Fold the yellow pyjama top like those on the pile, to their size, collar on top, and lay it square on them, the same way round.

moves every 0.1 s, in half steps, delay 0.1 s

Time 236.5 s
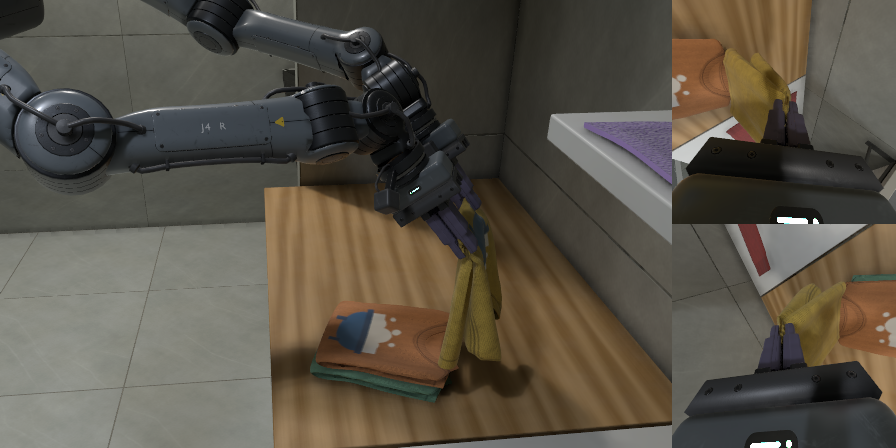C527 R549607448562577486425564517007e431559420 L556607480558576470575436483008e453549548

R531502500500500494500 L531502500
R523502500499500496500 L521502499501500496500
R515500500 L515502500
R506500502 L508502500
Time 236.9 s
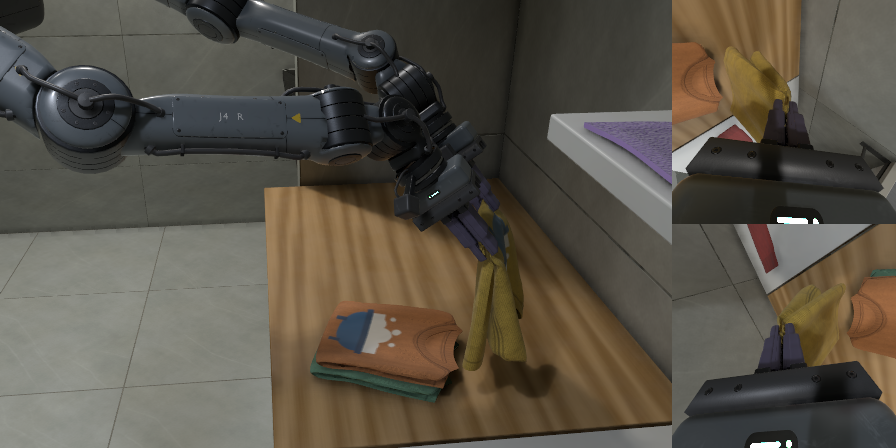C527 R555608448565575485427566517007e436554425 L562608480560574469573433483008e455542540

hold
hold
R500500500
hold
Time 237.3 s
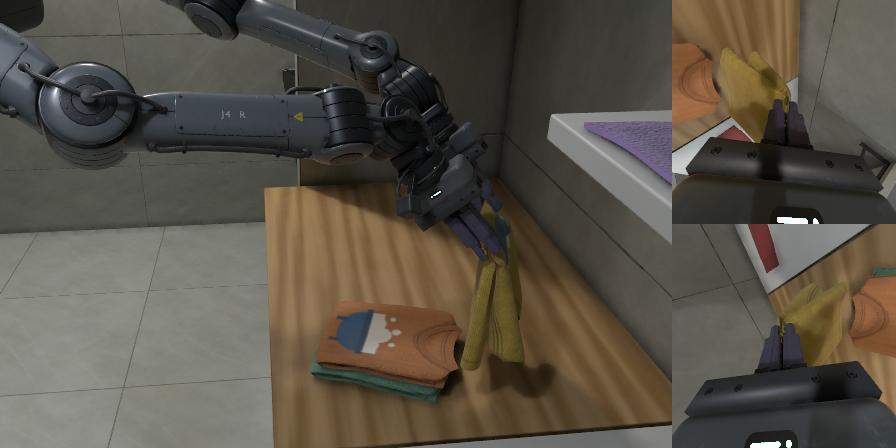C527 R555608448565575485427566517007e436554426 L563608480560574469573433483008e455540537

hold
hold
hold
hold
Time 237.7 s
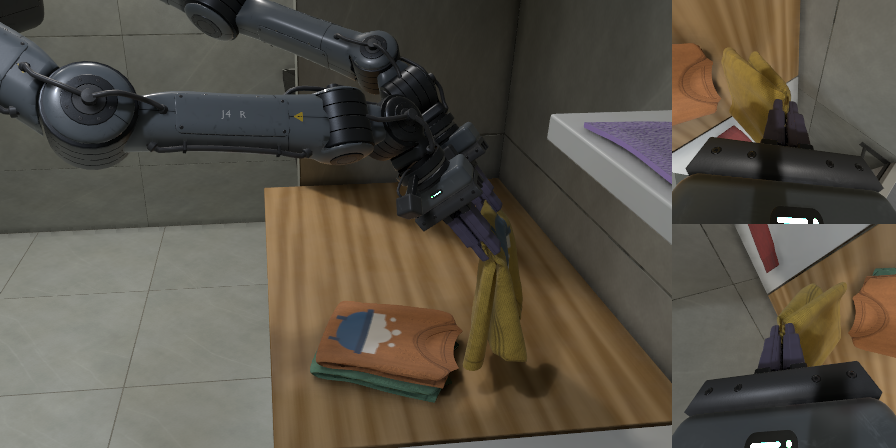C527 R556608448565575485427566517007e436554426 L563608480560574469573433483008e455540537

hold
hold
hold
R500504500499500498500 L500502500499500498500
R500508500 L500506500
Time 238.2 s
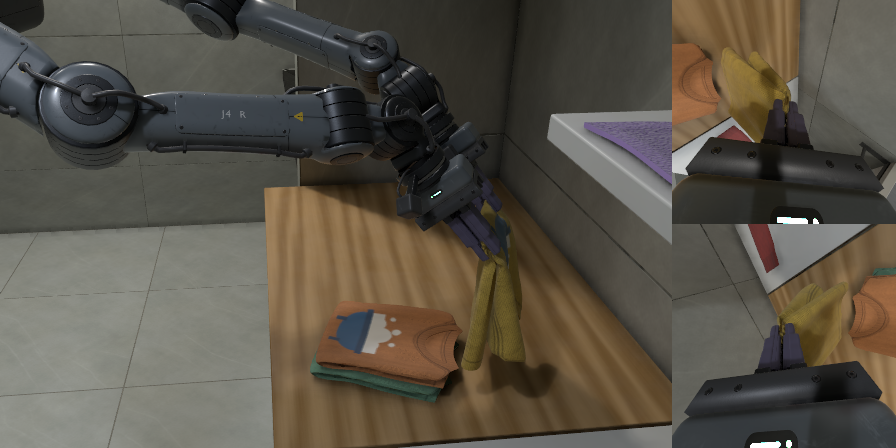C527 R556608448565575485427566517007e436554426 L563608480560574469573433483008e455541537

R498512499 L499514502
R498514499501500498500 L498516499501500498500
R496520501 L496520501499500496500
R491522502499500498500 L493524504
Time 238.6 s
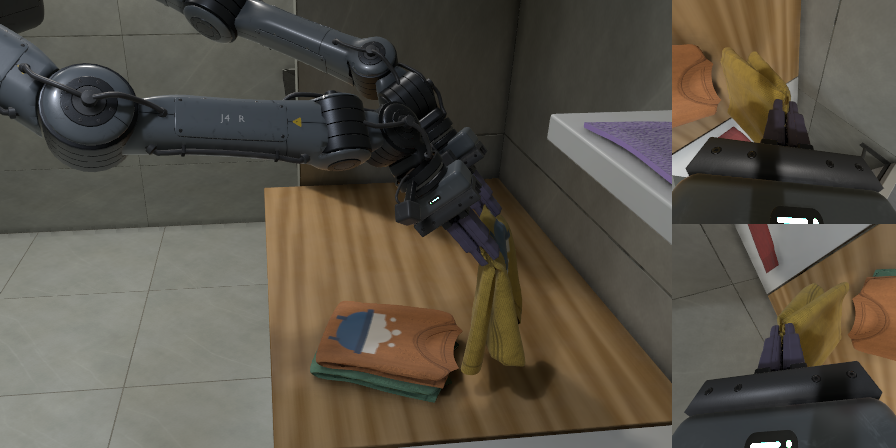C527 R555610448566574485428568517007e436554426 L563610480561573469572432484008e454542537

R486522505499500496500 L488522505
R482520506 L482518504501502498500
R475518508499500498500 L475518508499502496500
R472514511 L472516511499500496500
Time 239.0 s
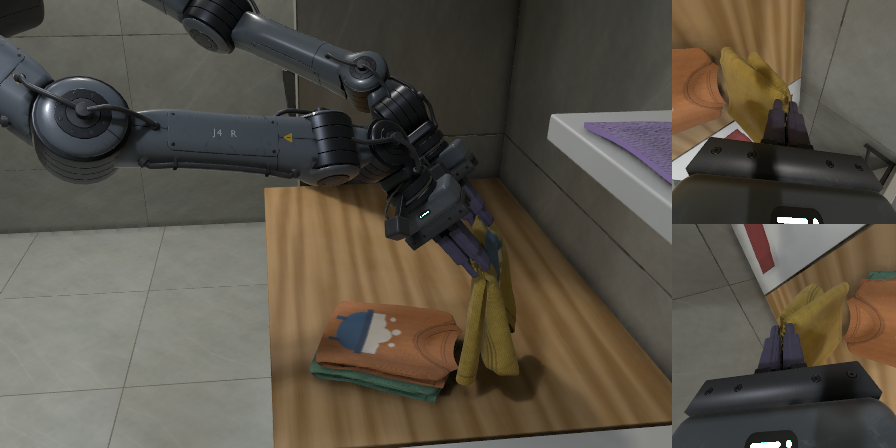C527 R552615449567572485429569516007e433558425 L560615481562572468571431484008e452548542

R471510509501500496500 L470510511499500496500
R471506507499500496500 L469506506
R469506506499500496500 L469506506499500496500
R469504508499500496500 L469504506499500496500
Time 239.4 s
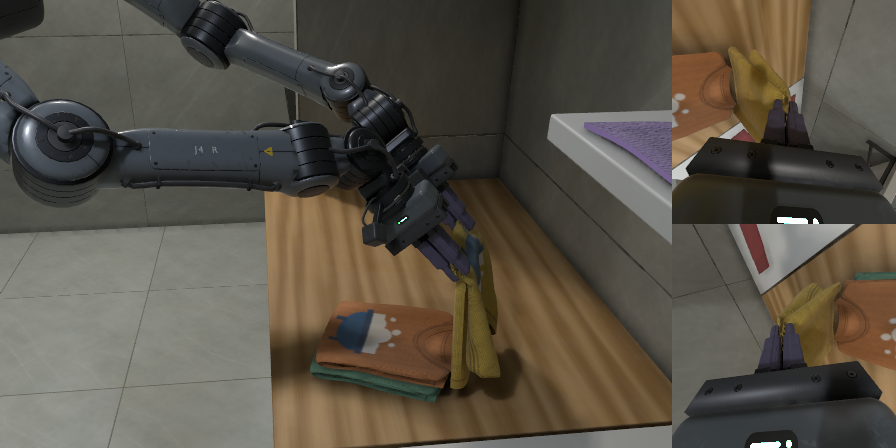C527 R546618451569571484431571516007e428563420 L553617483564570468569429484008e448557553

R469504506499502496500 L469504506499502496500
R471506507499500496500 L471506507499500496500
R471506507499500496500 L471508507499500496500
R471508507 L471508507499500496500
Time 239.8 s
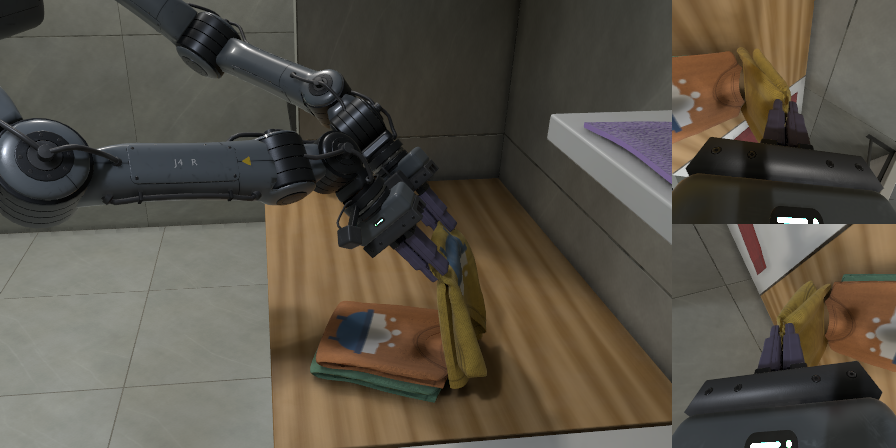C527 R539619453571568484433573515007e424566415 L546619485566567468567427485007e444563561

R473512507499500498500 L473510507499500496500
R476514506499500496500 L474514505
R474516504499500496500 L474516505499500496500
R473516507 L476516506
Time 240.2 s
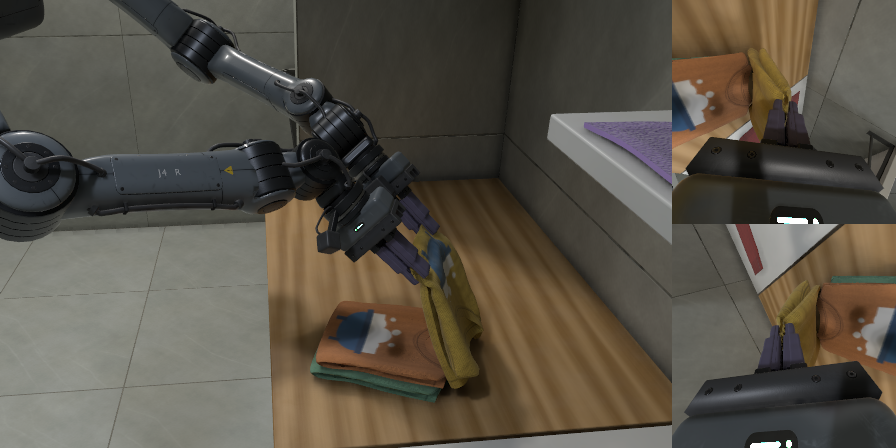C527 R532622454573566483436575515007e419569411 L539621486568565467565425485007e439568567

R478518506501500498500 L478518506499500498500
R482516506501500496500 L480516505499502498500
R483514502499500496500 L484514504
R487512503 L489512503501500496500
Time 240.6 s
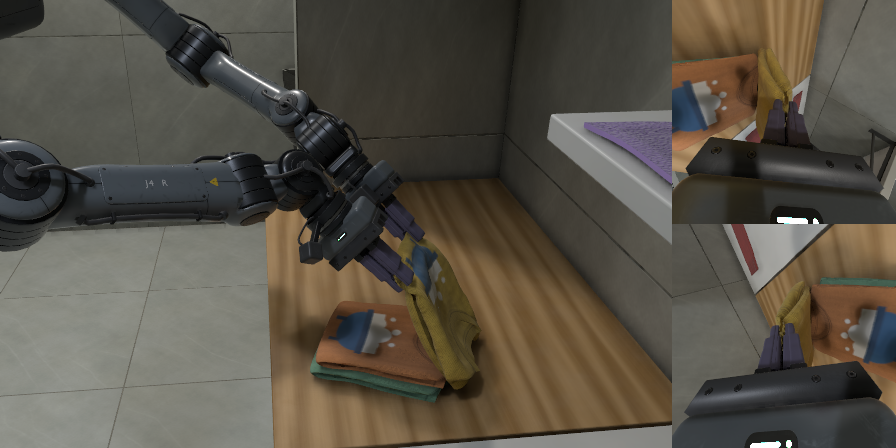C527 R527625455574564483437576515007e417570409 L534625487569564466563424486007e436570571

R491508504 L491508502
R496506501 L494506500
R498504499
R500500500
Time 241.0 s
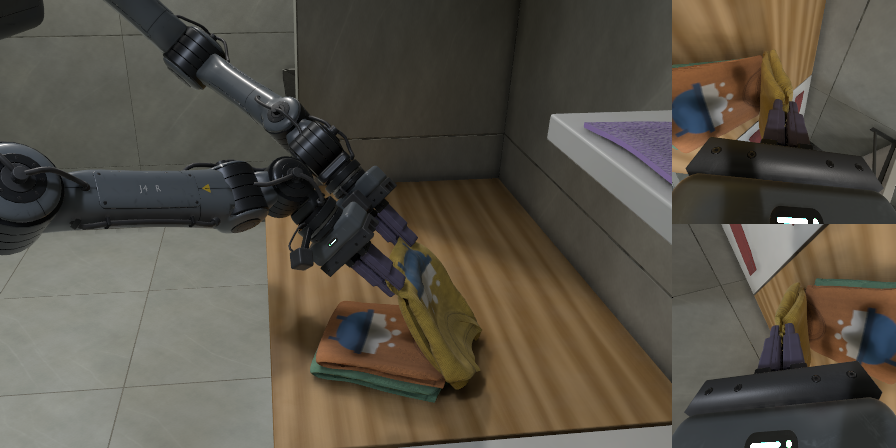C527 R525627456575564483438577514007e417570409 L533627488570563467562423485007e435571571

hold
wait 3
R498502501 L498502501
R494504500 L495504503
R489508501499500498500 L489508503499500498500
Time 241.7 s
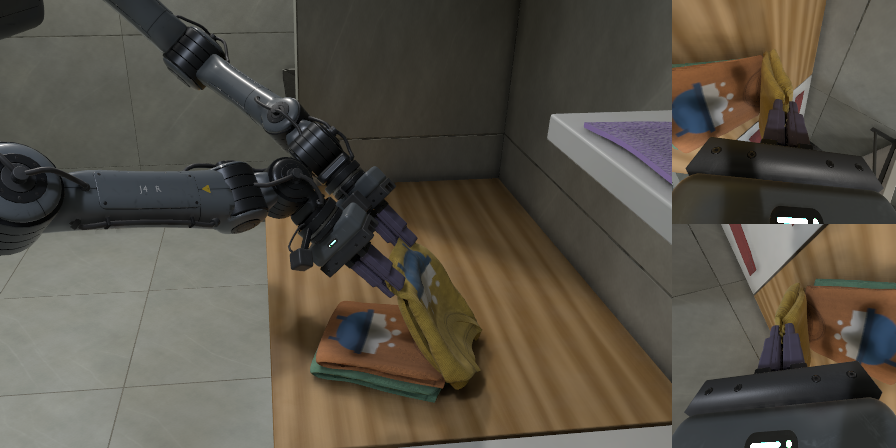C527 R525627456575564483438577514007e417570409 L533627488570563467562423486007e435571571

R485510502 L485510502
R482512504499500496500 L482514506499500498500
R480516505 L482514506499500496500
R478518506499500496500 L478518506500500494500
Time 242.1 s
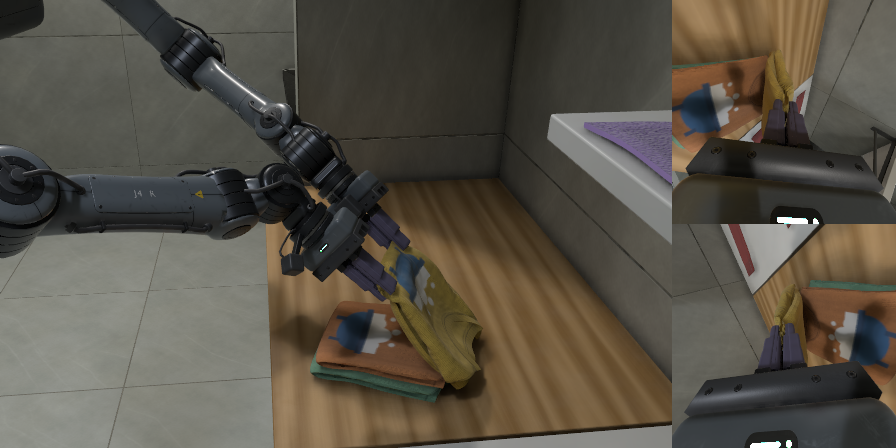C527 R522629456576562482439578514007e416571408 L530629489571562466561422487007e433572573

R476520506500500494500 L476520506500500494500
R476520506500500494500 L474522505499500496500
R476522506499500496500 L476522506500500494500
R478522506498500493500 L478522506498500493500
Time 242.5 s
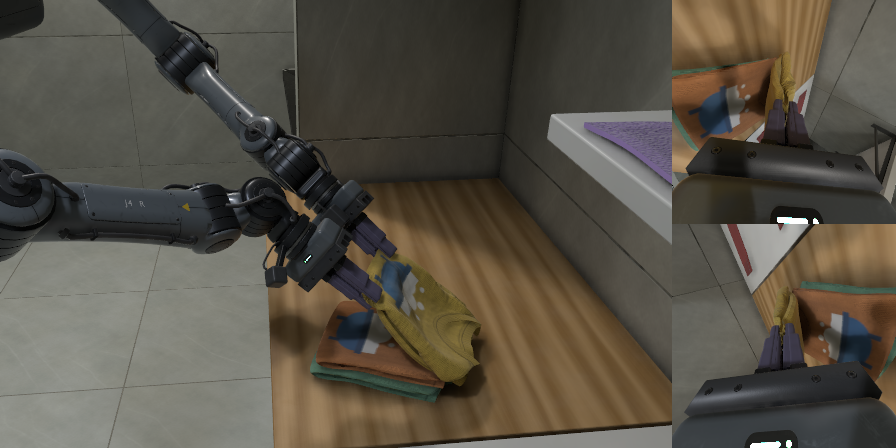C527 R517634458578559482442580513007e414572407 L524634490573559466558420487007e429574576

R478524505498500493500 L480524505498500493500
R480524505500500494500 L480526505500500494500
R480526505498502493500 L481524503498500491500
R480526505498502493500 L478524505498500491500
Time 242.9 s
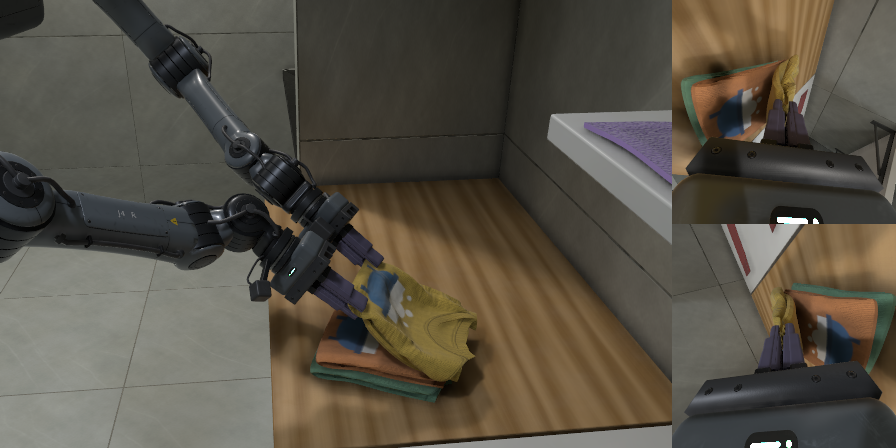C527 R512639459581556482446583512007e413573409 L520639491576555465555417488007e426577577

R480526505498500493500 L480524507498500491500
R481526503498500491500 L482526504498500491500
R482524506498500491500 L482526504498500491500
R482524506498500491500 L482526506498500491500
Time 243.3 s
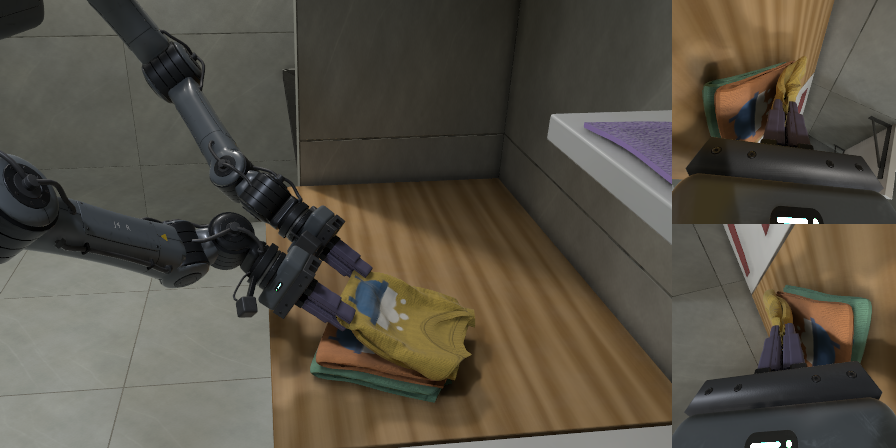C527 R508645460584551480451586511007e413575412 L515645492579550465549414489007e422579576

R484526504498500491500 L482526506498500491500
R482526504498500491500 L482524504498500491500
R484522504498500491500 L485522502498500493500
R489518503498500493500 L487520503498500493500
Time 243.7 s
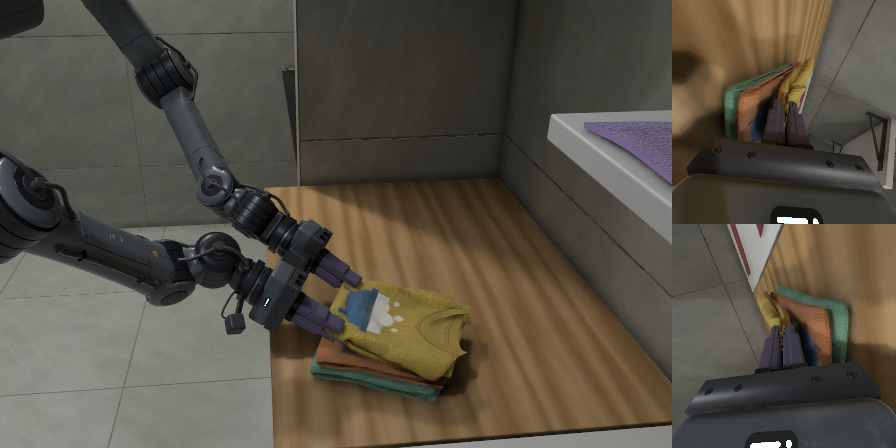C527 R503651461587544480457590510007e410578419 L511651493582544464543410490007e418582573

R491516502499500496500 L491514502500500494500
R494512500499500496500 L496510501499500496500
R496506501 L496508499
R498502501 L498504501501500498500
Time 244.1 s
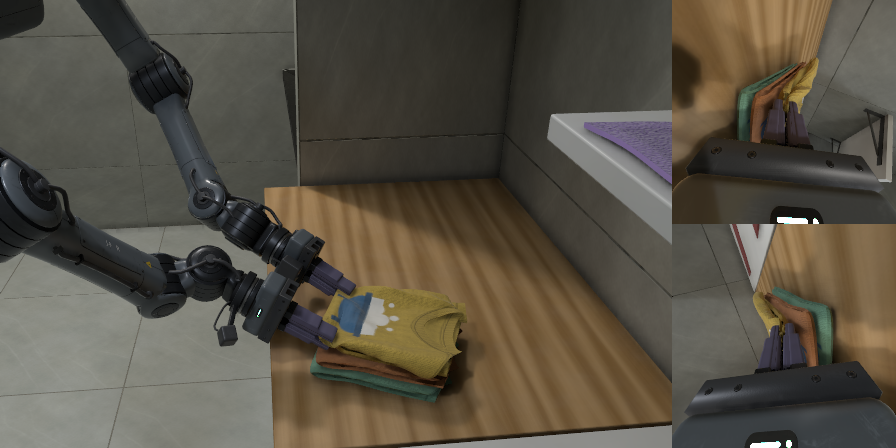C527 R502654461589541479460591509007e409580422 L509654493584540463540409491007e417583571

hold
hold
hold
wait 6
R500498500500500500515 L500496500500500500515
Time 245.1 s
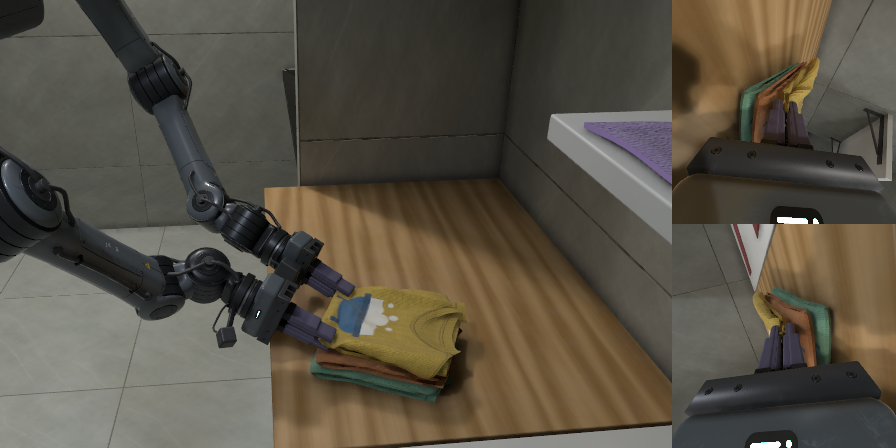C527 R501654461589540479461591509007e409580422 L509654493584540464540409491007e416584571

R500496500 L500494500
R500496500
hold
R496500501 L496500501
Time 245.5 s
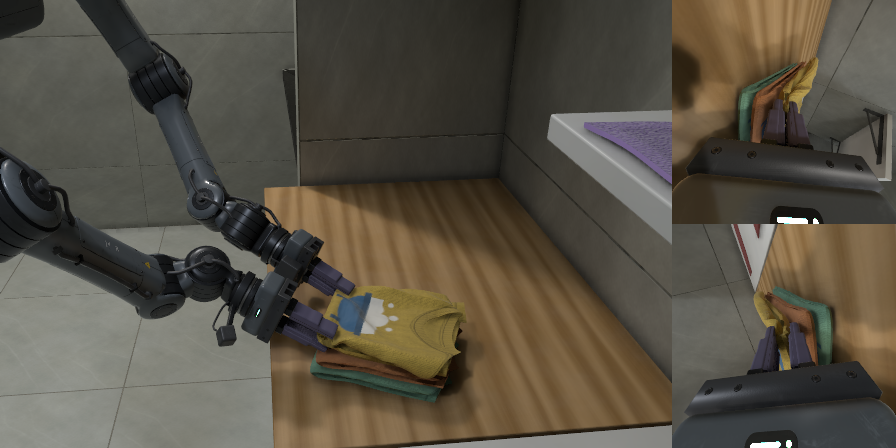C527 R501654461589541479460591509022e409580422 L509654493584540464540409491015e416583571

R491498502 L489498503
R484498504 L484500504
R480500505e501498496 L481500503
R476500504 L478498505
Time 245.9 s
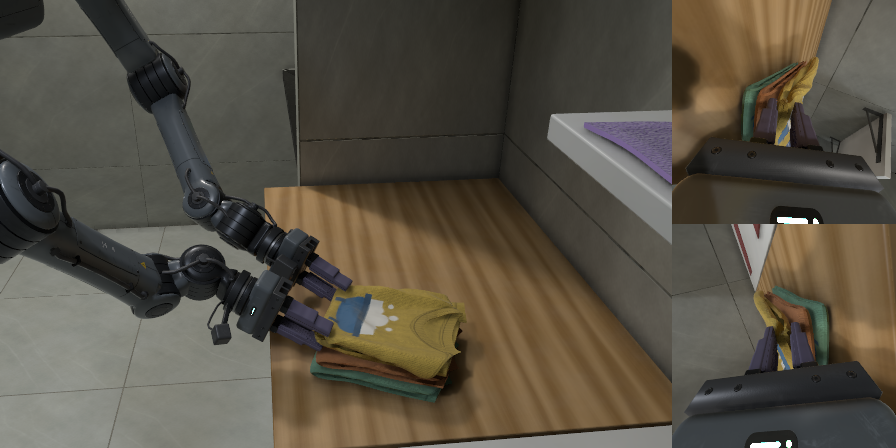C527 R499653462589541479460591509022e409580421 L506653494584540464540409491022e415584573

R476496504 L476496506
R471496507 L473496507
R471494509 L469494506
R471488507 L471488507e493496525
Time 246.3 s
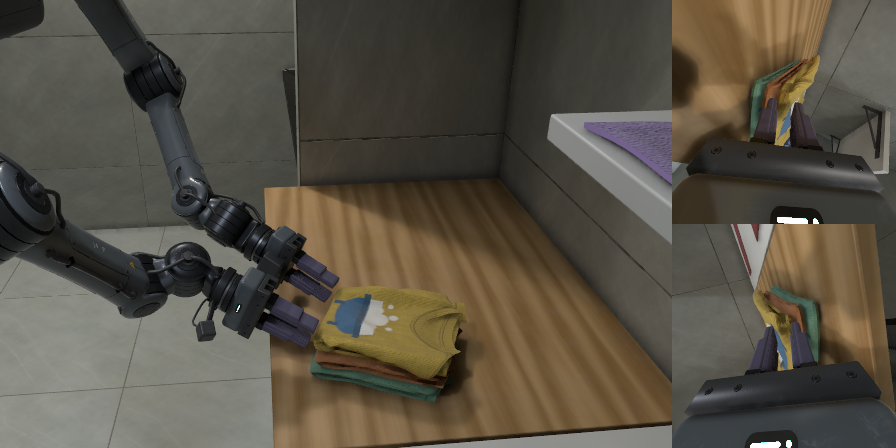C527 R493653463589541479460591509022e408580420 L500653495584540464540409491022e413584576

R473480507500500500506 L473480507500500500506
R478468506 L478468506
R482462504500500500509 L480462505500500500509
R489470501 L489468503
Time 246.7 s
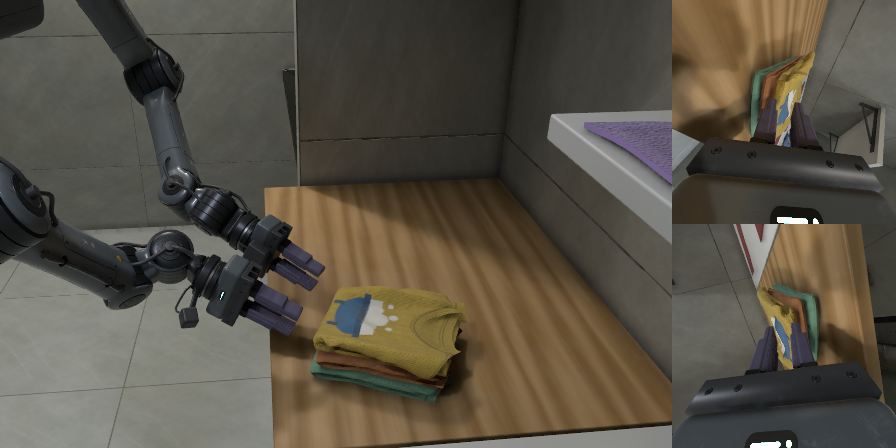C527 R487646465589541480460591509031e408579416 L494646497584540464540409491028e411583584

R498478501501500502508 L498478499501500502512
R501474498501500504500 L502476501503498505500
R505464497502500507512 L504464499502498507511
R507458498501502511500e520478472 L506458500504498509500
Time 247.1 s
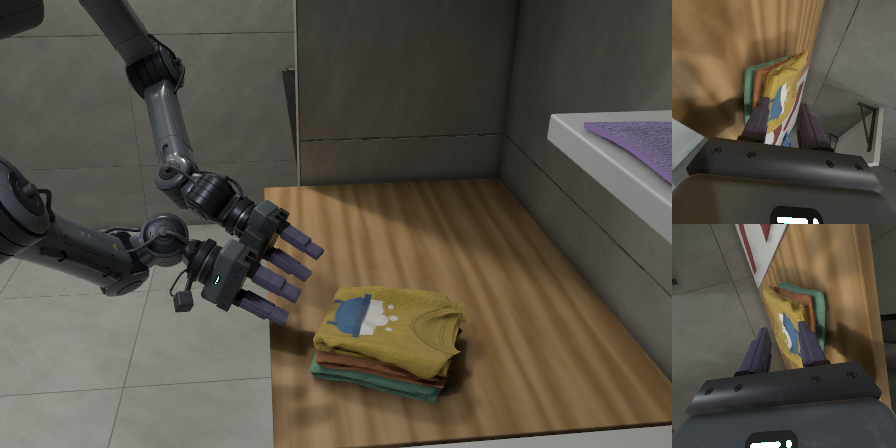C527 R486641465588543480458590510046e409577413 L494641497583543465542410490046e411582587

R507456498503502513511e520474470 L510454501505496512511
R511454497503500511500 L513454499505496512500
R514454493503500511511 L515456498505496512511
R517458492503500513500 L518458496505496512500
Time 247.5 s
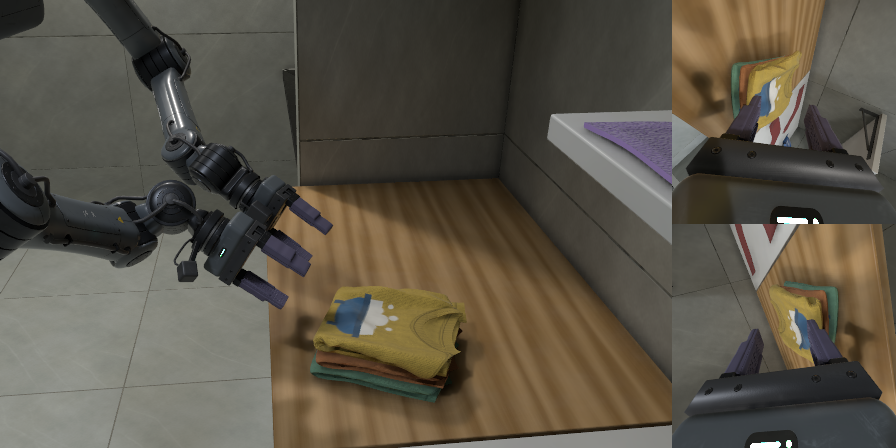C527 R488631464583552480450586512069e413572407 L496631497580551469550414488069e414579590

R520460493503500513511 L521458497505498512512
R523462490503500511500 L526462496507498512500
R525464490503500511509 L528466497507496512509
R528466489503498511500 L530466496505496512500
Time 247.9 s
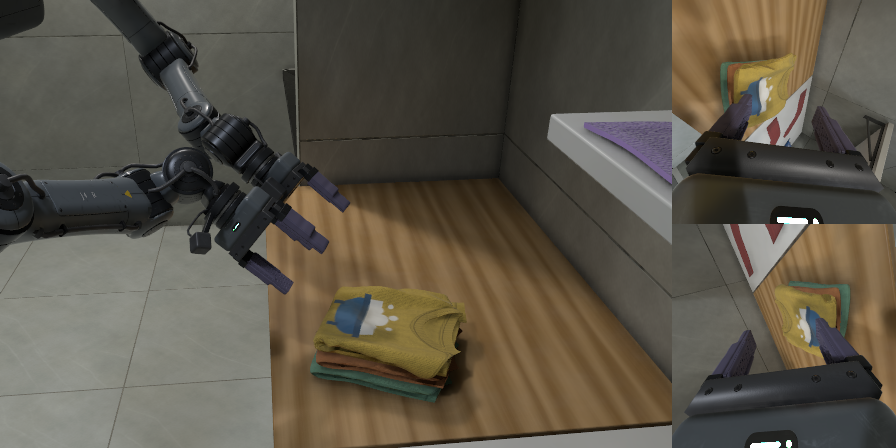C527 R493622462578560482442580514092e412570400 L501622496576560473558420485092e418577590

R531468485503498511500 L532468496505498512500
R535470486503500513500 L536470495505496512500
R539472486503500513500 L541472494505496512500
R542474482503500511500 L545474495505496512500
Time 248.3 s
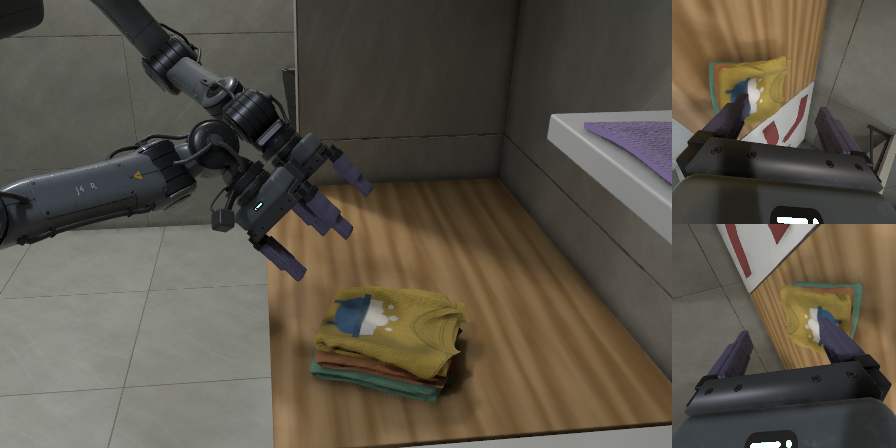C527 R500615459572568483434574515094e405574399 L509615495571567478566426484094e421577585

R542476480503500511500 L545478493505496512500
R547478479503500511500 L548480492505498512500
R549482478503500511500 L552480493505498512500
R546484481504500509500 L549484494506496510500
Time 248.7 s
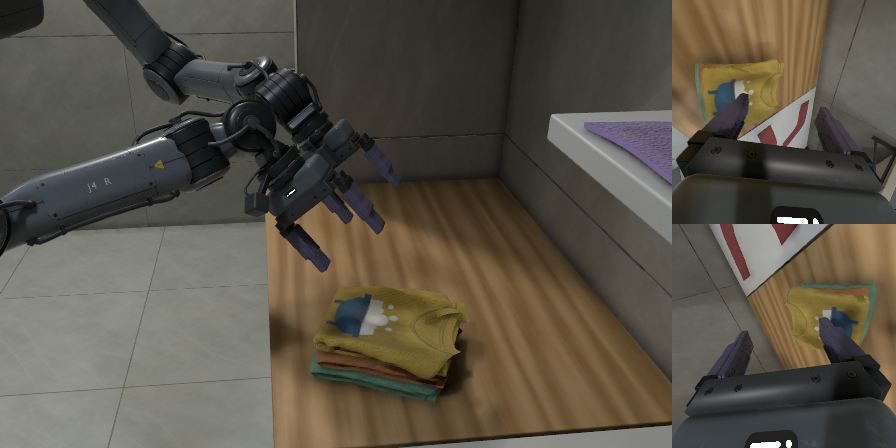C527 R510610455565575485427567517094e402580409 L519610494564574482572433483094e424579573

R540488484502500509500 L543488495504496507500
R530492489500500506500 L530492496502498507500
R519494493501502502500 L519496497503500505500
R509498496 L509498498
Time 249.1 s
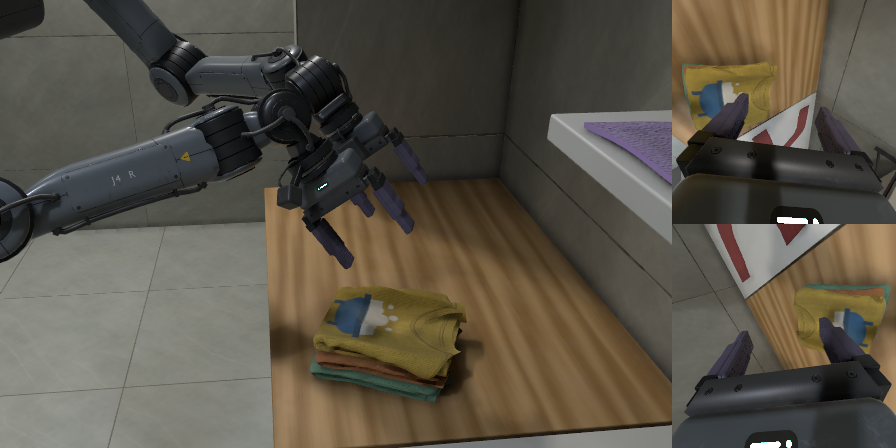C527 R518608452560579486423562518094e406581418 L528608493560579486577439482094e431576562

R502500499500500500500
hold
hold
R503502497499500502460 L504502501500500500460
R505504495501500502460 L508506502499500502460
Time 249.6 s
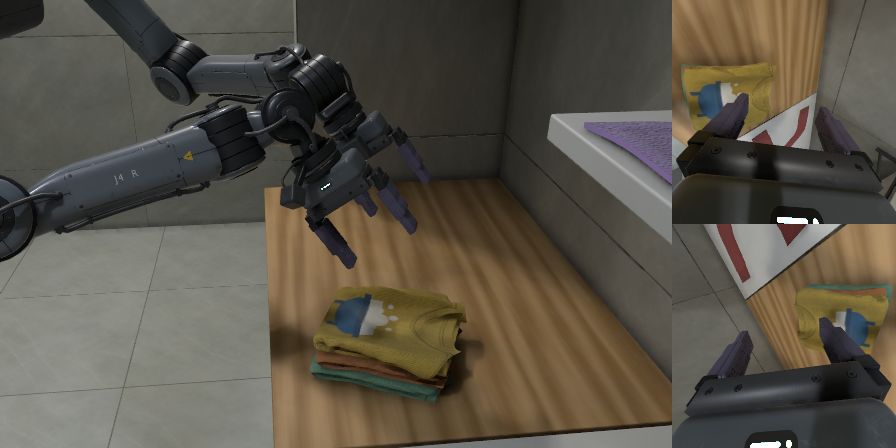C527 R519608452560579486423562518094e406581419 L528607493560579486577439482094e431575561

R510508492501500504460 L515508504501500504460
R511512489500500506500 L519510505503500505500
R516514486502500507460 L523514506502500507460
R517516484502500507460 L525518509502500509460
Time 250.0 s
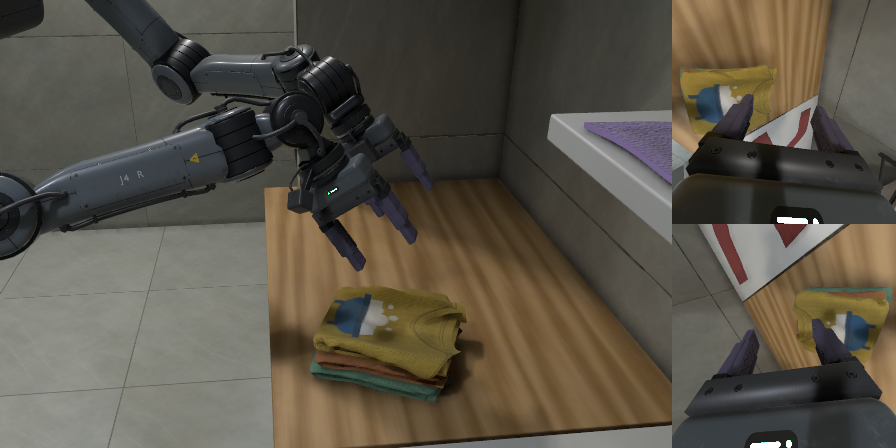C527 R521610449557581487421558518061e408580422 L532610494557581487579441481067e434573558

R517516484502500507460 L527516509500500508460
R517516482502500509460 L529516508500500506460
R517516482502500509460 L529518508502498507469
R517516482502500507460 L527516507502498507500
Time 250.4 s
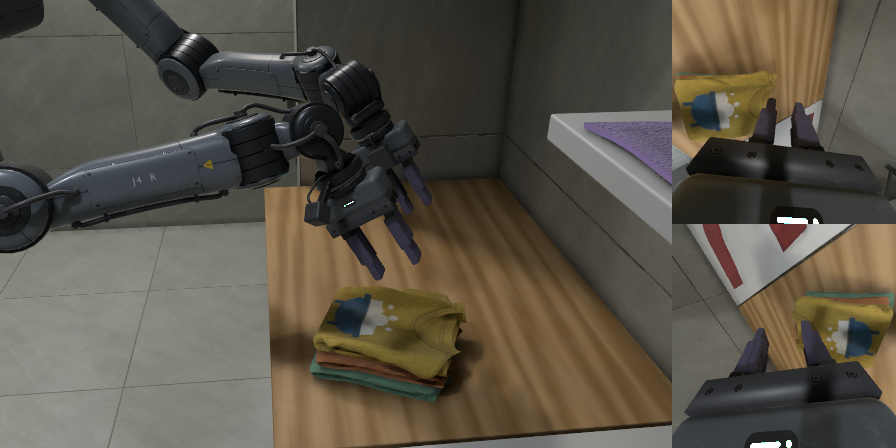C527 R525614446552585488417553519033e412579426 L538614496552584488582447481010e438569554

R517518482502500507500 L527516507502500509500
R517518484500500508500 L527518509502500509500
R519516484500500508500 L527516507502500507500
R519514484502500507500 L527516509502500507500
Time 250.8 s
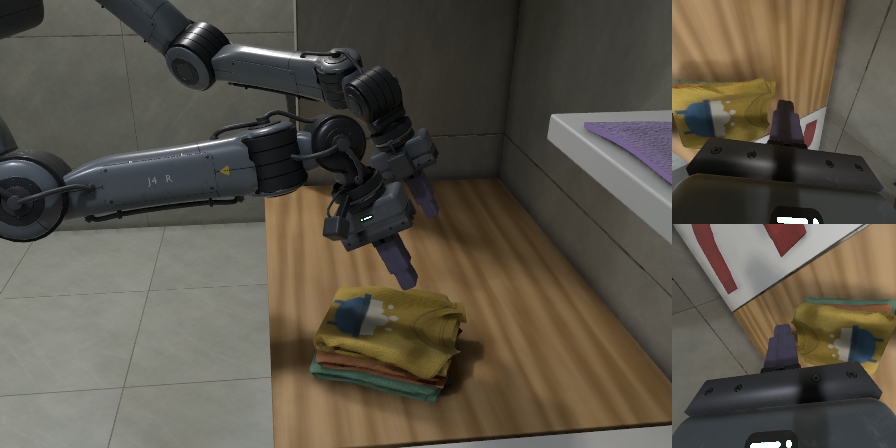C527 R528617442547588489415548520000e415577427 L543617497547587489585451481000e442565550

R514514485502500507500 L525514507502500507500
R512512485500500506500 L521512506502500507500
R509510490501500504500 L515508504501500504500
R505506495501500502500 L509504504
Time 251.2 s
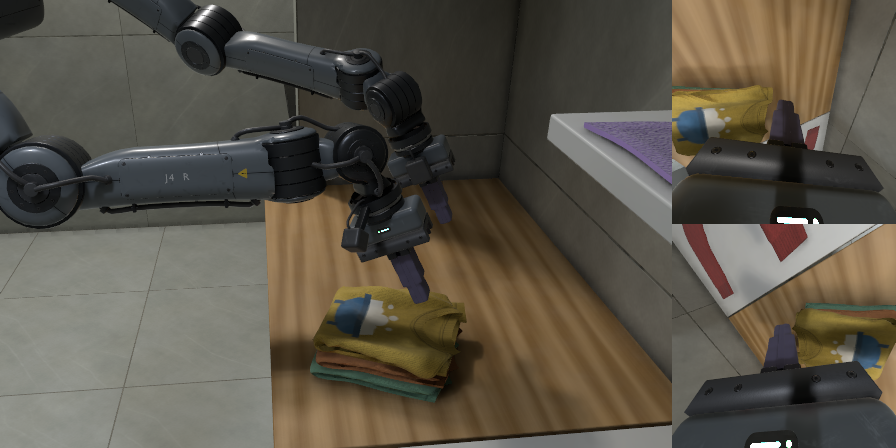C527 R532621438542590490412543520000e420572429 L549621499542590490588457480000e449555544

R502504499
L500502500
hold
hold
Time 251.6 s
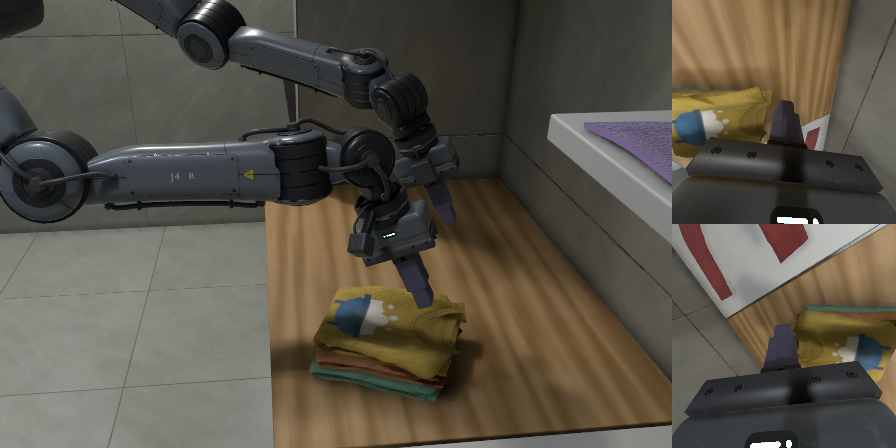C527 R533621438541591491412542520000e421572429 L550621499542590490588457480000e449554544

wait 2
R500502500 L499504502
R500512500e499514502 L499512502e502510499
R500526500e499528502 L500526500e502524499
R498538499e499538502 L500536500e501536498
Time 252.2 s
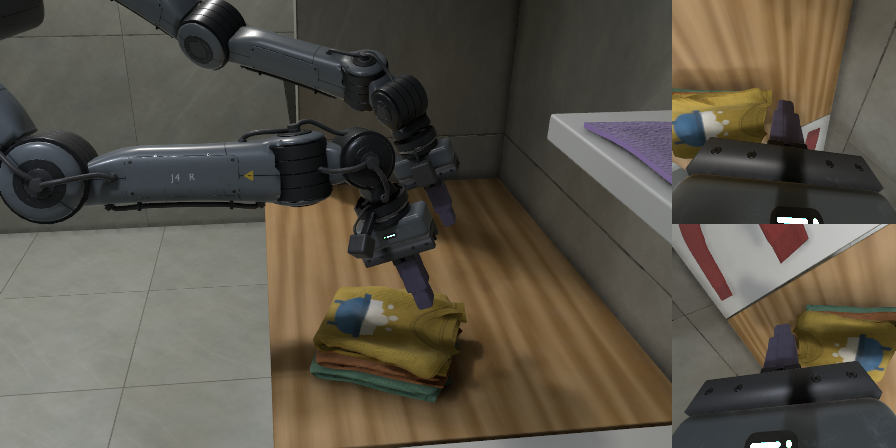C527 R533622438541591490412542520000e421573429 L550623500542590490588457480000e449555544

R498546499e500538500 L500544500e501538496
R500546500e500538500 L500546500e501536496
R500540500e502538501 L501540498e501536498
R500536500e502538501 L501538498e501538498
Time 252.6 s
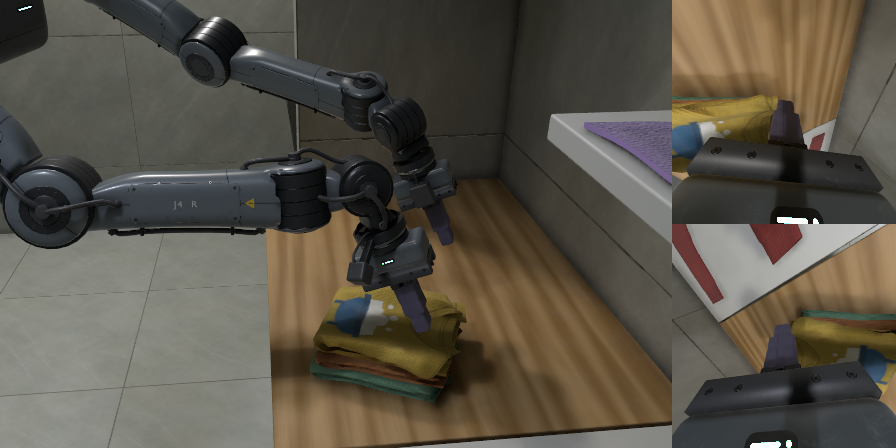C527 R533632438541591490412542520000e421581429 L550632500542590490588457480000e449563544

R500538500e500538500 L500538500e501538498
R500538500e500538500 L498536499e500538500
R500538500e502538501 L500538500e500538500
R500536500e502538501 L499538502e501538498
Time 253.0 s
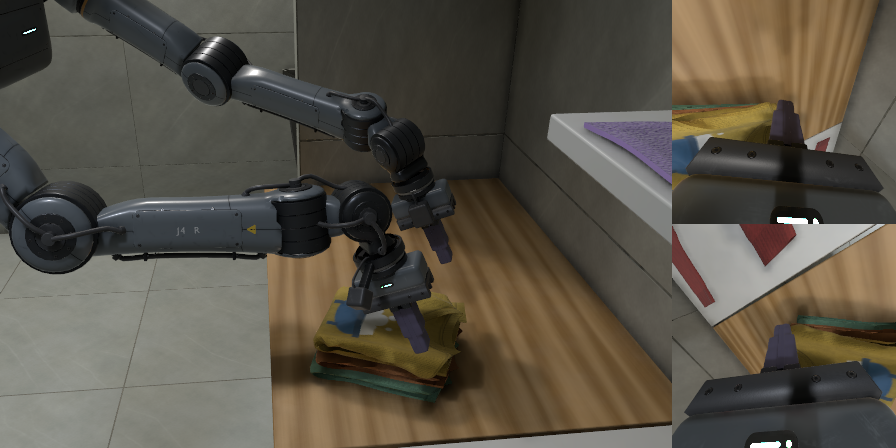C527 R533641438541591490412542520000e421590429 L550641499542590490588457480000e449571544

R500534500e500536500 L500534500e500536500
R500534500e502536501 L500534500e502534499
R500534500e502536501 L500534500e502536501
R500536500e502536501 L500538500e501536498
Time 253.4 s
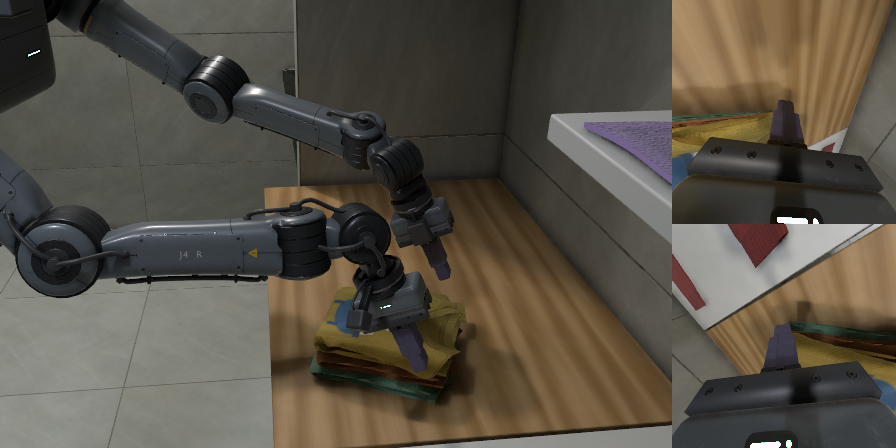C527 R533649438541591491412542520000e421598429 L550649499542590490588457480000e449579544

R500536500e502536501 L500538500e501536498
R500536500e500538500 L500534500e500538500
R500528500e501538498 L500526500e499540502
R500514500e501528498 L500514500e499530504
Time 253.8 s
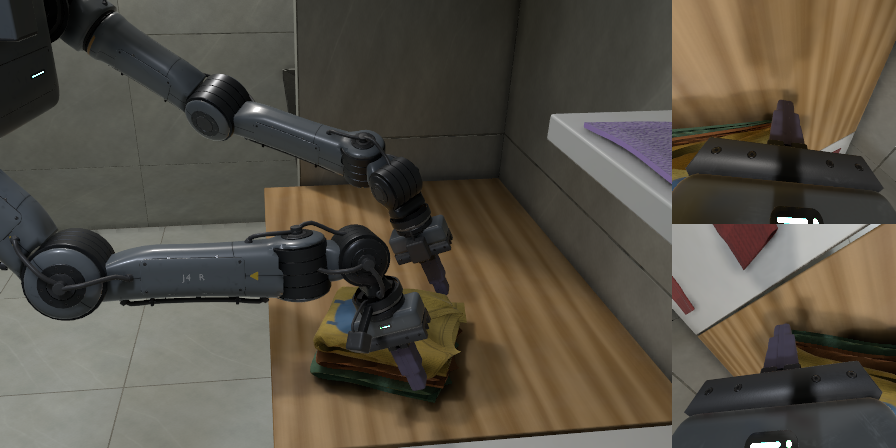C527 R533657438541591491412542520000e421606429 L550657499542590490588457480000e449588544

L500504500e501512502
Le502500501
hold
hold
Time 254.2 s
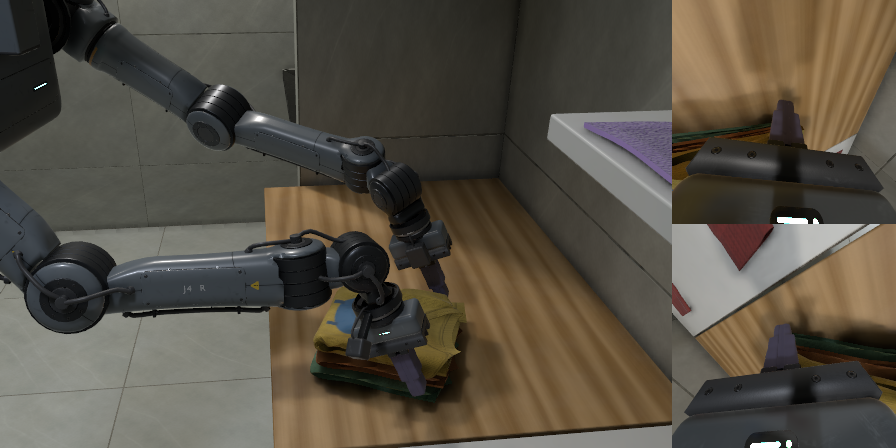C527 R533658438541591490412542520000e421609429 L550659499542590490588457480000e449591544

hold
R499502502 L501500498
R501502504 L499500496
R502502507 L498500493
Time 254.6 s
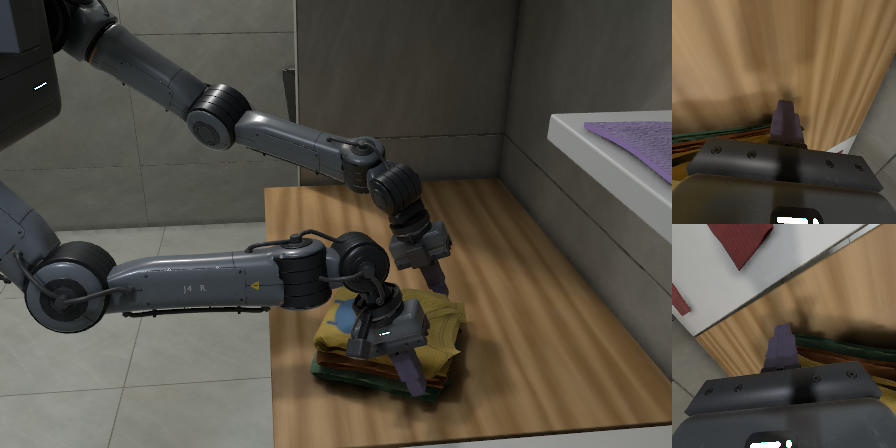C527 R533659438541591491412542520000e421609429 L550659499542590490588457480000e449591544

R502500507 L498502491
R502500509 L497502489499500502500
R503500511 L495500486
R503500511 L498498485
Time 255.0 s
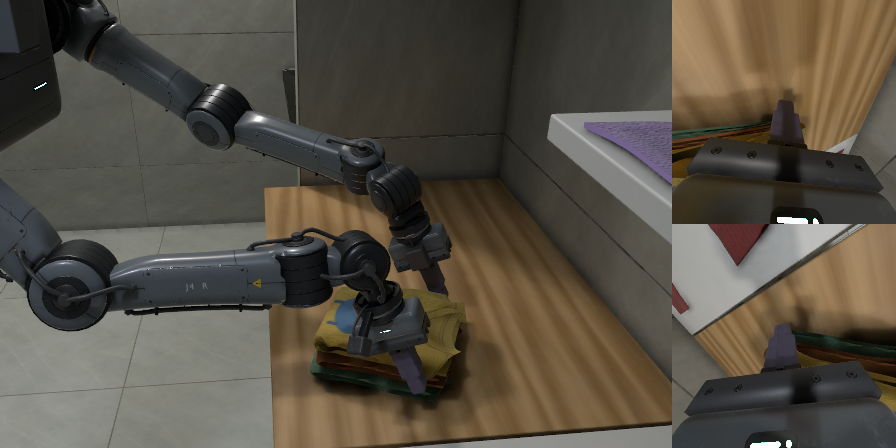C527 R533659440541591491412542520000e421609430 L550659498541591490588458480000e450591543

R503500511 L497500487
R503500511 L497500487
R503500511 L497502487
R501502511 L497500487
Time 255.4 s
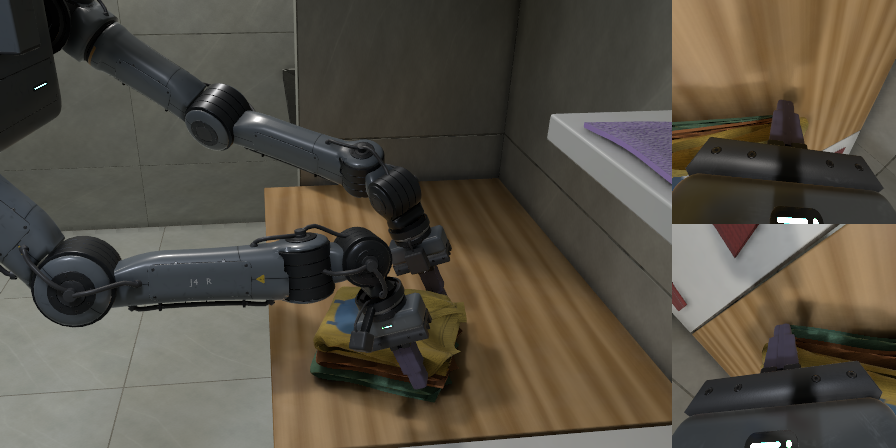C527 R534659442541591490412542520000e422608431 L549659495541591490588458480000e450590541

R501502513 L495500486
R502502517 L494500482500502500500
R503502519 L494500478
R504504524 L493500473498502501500
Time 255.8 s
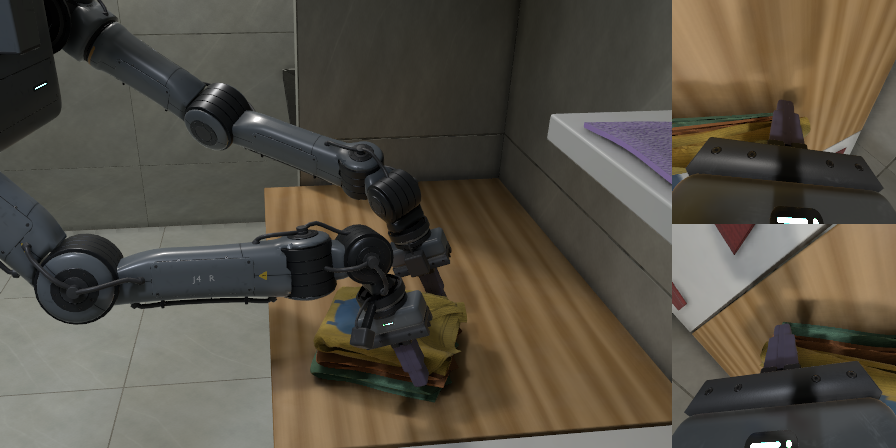C527 R534659443541591489412542520000e423608431 L549659493541591492588458480000e450589540

R504502526 L491500471
R504504526 L491498471
R504504524504498499500 L490500475
hold
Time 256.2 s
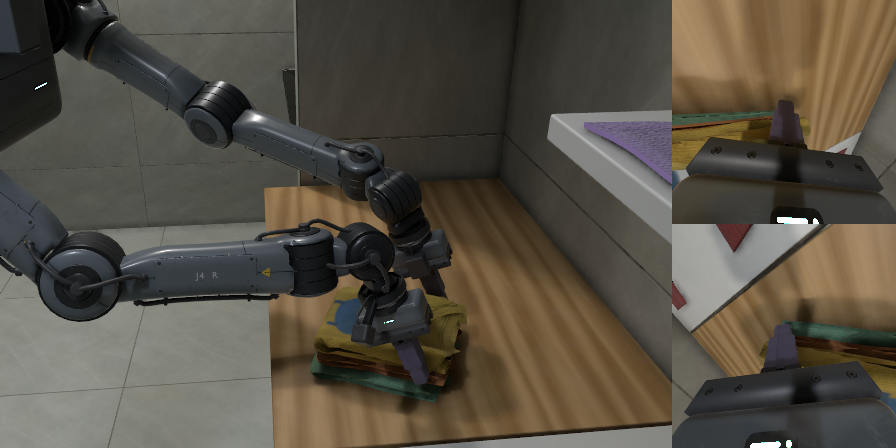C527 R535659444541591488412542520000e424607432 L549659492541591493589458480000e450588538

L492500477
hold
hold
hold
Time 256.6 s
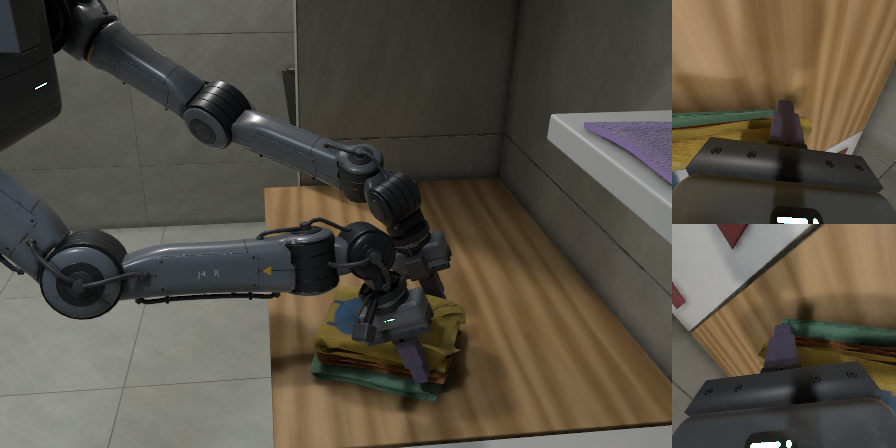C527 R535659445541591488412542521000e424607432 L548659491541591493589458480000e450588537

hold
hold
R499504512
hold
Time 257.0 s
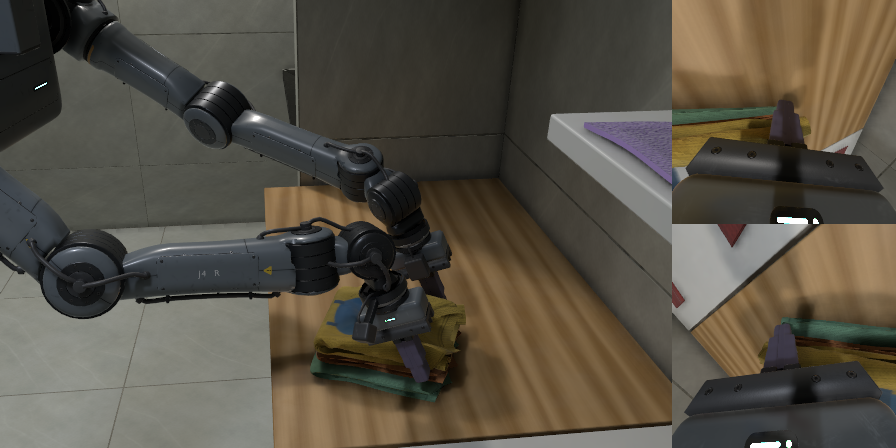C527 R535659446541591489412542521000e424607433 L548659490541591492589458480000e450588537

hold
hold
R499502510504496499500 L494506492496504501500
R500502506507496498500 L497506497494504500500
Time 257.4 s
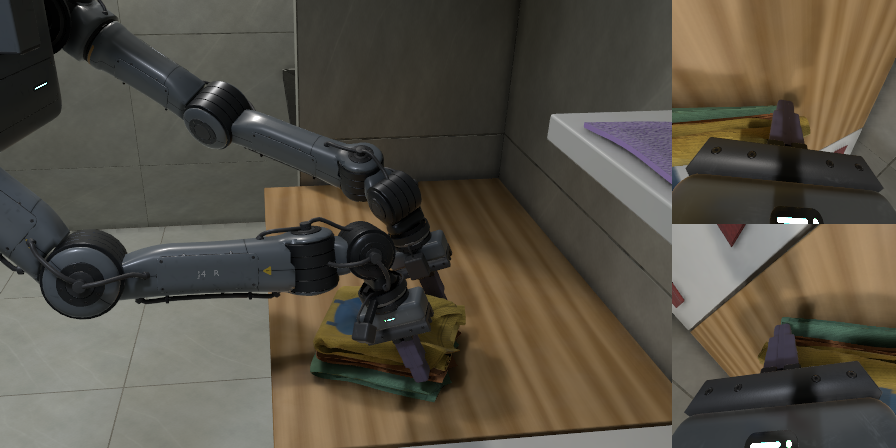C527 R535659446541591489412542521000e424607433 L548658490541591492589458480000e450588537

R498502499 L498506501494504500500
R497502497 L498506508
R498500493 L500508515
R495504486 L501508519
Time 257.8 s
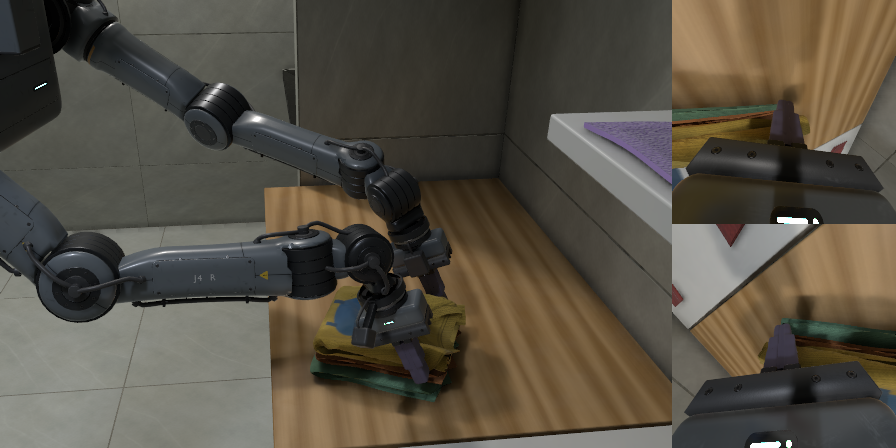C527 R535659445542591492412543520000e423608432 L549658490541590488588457479000e450589539

R494504484 L501508521
R494498484 L500504516
R496494484 L501498513
R495490486 L501492513
